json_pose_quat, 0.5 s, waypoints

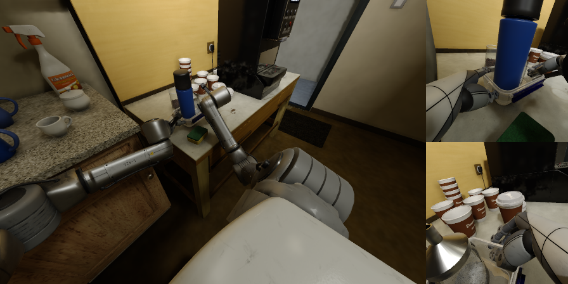R 638 -597 51, 68 14 -72, 20 -98 0, 0, tips 18 45 132, 29 61 135, 6 57 134, -11 55 132. L 577 -402 31, -15 -68 -72, -96 28 -7, 64, tips 25 -84 119, 37 -158 100, 4 -169 106, -25 -160 101. Camera 110 -65 474, 47 -54 -70, -75 -66 0
{"right": {"position": [0.638, -0.597, 0.051], "rotation": [0.037, -0.922, -0.093, -0.375], "gripper": 0.000, "thumb": [0.018, 0.045, 0.132], "index": [0.029, 0.061, 0.135], "middle": [0.006, 0.057, 0.134], "ring": [-0.011, 0.055, 0.132]}, "left": {"position": [0.577, -0.402, 0.031], "rotation": [0.281, 0.546, -0.749, 0.248], "gripper": 0.064, "thumb": [0.025, -0.084, 0.119], "index": [0.037, -0.158, 0.100], "middle": [0.004, -0.169, 0.106], "ring": [-0.025, -0.160, 0.101]}}

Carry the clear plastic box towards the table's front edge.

{"right": {"position": [0.638, -0.593, 0.061], "rotation": [0.037, -0.914, -0.098, -0.391], "thumb": [0.018, 0.069, 0.121], "index": [0.022, 0.040, 0.126], "middle": [0.006, 0.047, 0.129], "ring": [-0.011, 0.050, 0.130]}, "left": {"position": [0.575, -0.406, 0.044], "rotation": [0.283, 0.539, -0.754, 0.249], "gripper": 0.047, "thumb": [0.027, -0.091, 0.114], "middle": [0.009, -0.171, 0.104], "ring": [-0.024, -0.159, 0.102]}}
